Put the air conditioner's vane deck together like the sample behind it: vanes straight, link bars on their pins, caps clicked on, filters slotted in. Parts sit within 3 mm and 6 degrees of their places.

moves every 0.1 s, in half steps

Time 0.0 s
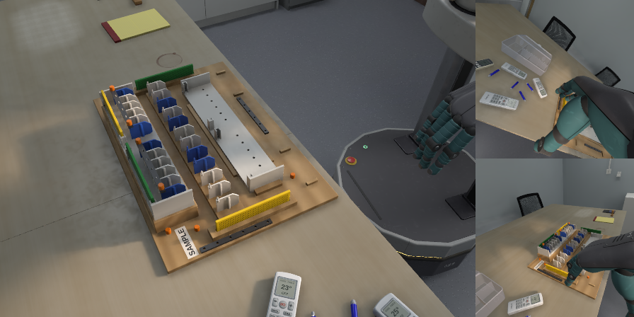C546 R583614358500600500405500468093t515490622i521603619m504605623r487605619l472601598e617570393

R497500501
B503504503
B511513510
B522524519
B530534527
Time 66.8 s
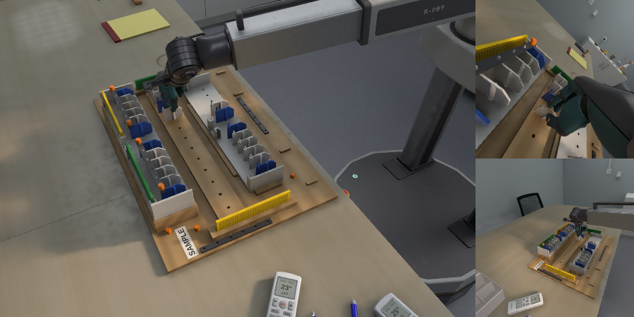C546 R455675464500600500454501589010t515535621i524560622m506560623r491531579l482533570e495622446

R500512500
hold
R500500500
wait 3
R500500500
hold
hold
Rt500502500i500496499m500497500
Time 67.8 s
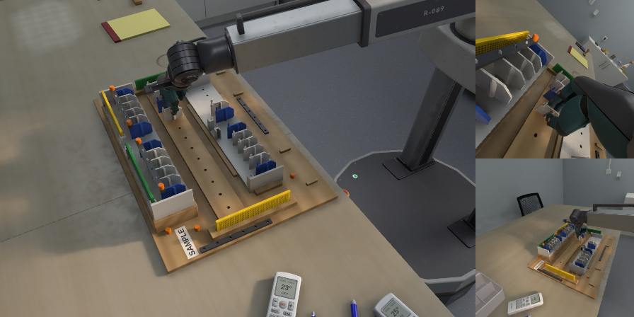C546 R455677464500600499454500589010t515535621i524560622m506560623r491531579l482533570e495624446

R500500500t500504501i500495499m500496501
Rm500496500
Rt500504500i500496499m500495500
Rt500502499i499499500m500498499r500500499
Rt501507497i499498499m500497498r500499497l500499499
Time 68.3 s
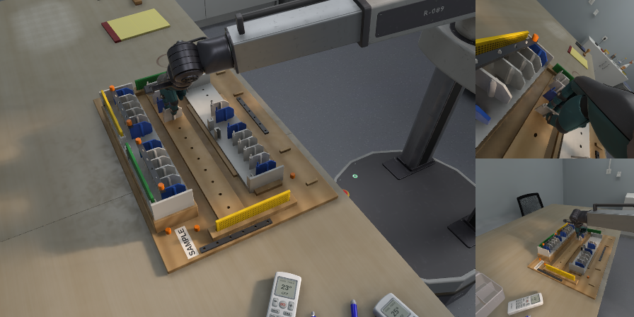C546 R455677464500600499454500589004t515537622i524555621m506556623r491531578l482533570e495624446

Rt501510495i499497499m500496497r500499496l501499496
Rt501509496r500499496l502499496
R500488500i499496499m499495498r500499496l502500496
R500466500r500499496l501499496
R521458508r500499496l501499496
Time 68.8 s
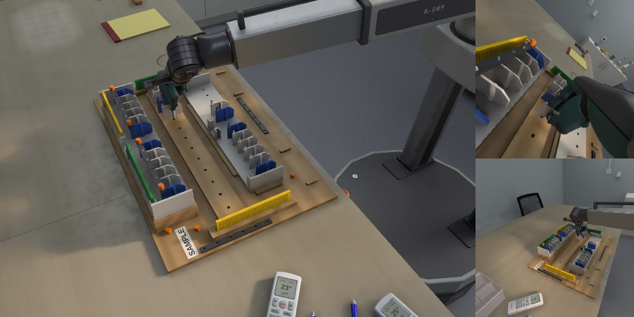C546 R455672464500600499454500589002t515538621i523555621m506556623r492530573l483531563e495621446

R556470523502502501500r500499496l501499496
R585486535r500499496l501500496
R594494539502502501500r500499496
R587500536r500499496l500500498
R576502532503500499500t500508497r500500496l500500498
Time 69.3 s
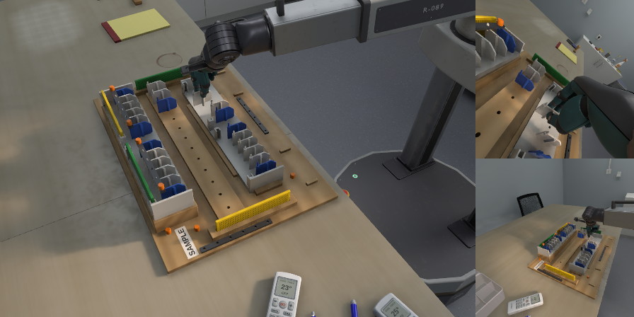C546 R477670473499600501455499589002t515538621i523555621m506556623r492528567l484530558e516617453

R558508523504500500500
R532518512
R513520505r500500497l500501500
hold
hold
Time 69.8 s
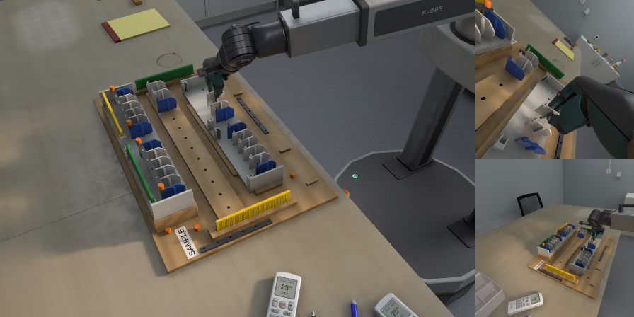C546 R484673476499600502455497589002t515538621i523555621m506556623r492528564l483531556e524620455

hold
R498502499500506500500
R497504501500516500500
R497506501500518500500
R498510499
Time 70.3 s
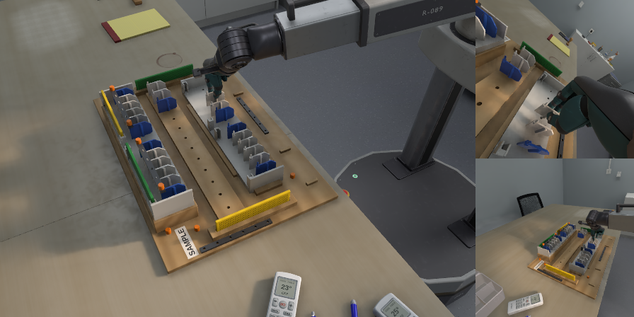C546 R483674476499600503464497593002t515538621i523555621m506556623r492528564l483531556e522621454

R500512500
R500510500
R499510502
R497510501
R497508501
